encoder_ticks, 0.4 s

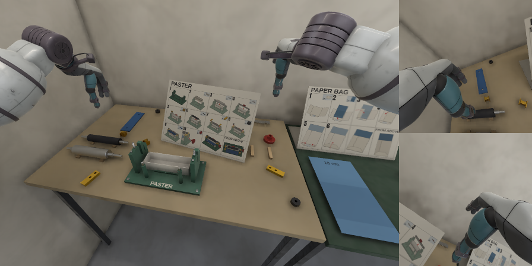R joints 117 66 -73 122 32 -83 73, 777 -348 1156, 46 -17 -87, 82 -30 49, 119, tips 21 -14 152, 30 130 154, 6 130 155. L joints 100 44 -50 83 54 -80 27, 914 331 1039, 0 0 -100, -100 0 0, 72, tips 22 -11 153, 30 -104 155, 6 -105 155. Torso joints 397. Base. Head -7 39. Camera 232 -12 1360, 78 -9 -63, -11 -99 0
3376,2796,1213,3435,2410,1102,2881,119,21,-14,152,30,130,154,6,130,155,3188,2554,1483,2991,2663,1133,2356,72,22,-11,153,30,-104,155,6,-105,155,397,0,0,2048,1974,2489

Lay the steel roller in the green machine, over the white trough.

3376,2793,1212,3433,2410,1101,2881,119,21,-14,152,30,130,154,6,130,155,3188,2553,1483,2986,2664,1135,2354,72,22,-12,153,30,-103,155,6,-105,155,397,-13,-21,2056,1974,2489
